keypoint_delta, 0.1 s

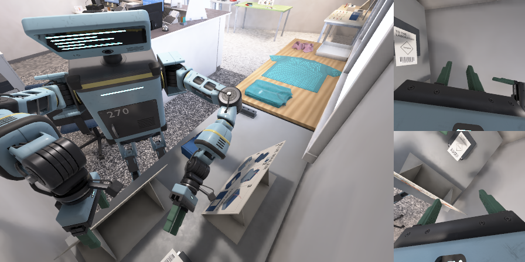R -245 470 157, 5 99 -16, 20 -17 -97, 90. L -82 590 178, -38 19 -90, -32 -94 -6, 36. Base. Camera 860, 0 70 72, 100 1 0

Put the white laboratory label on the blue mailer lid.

R500500500 L489530490527546492518543520 B500500500
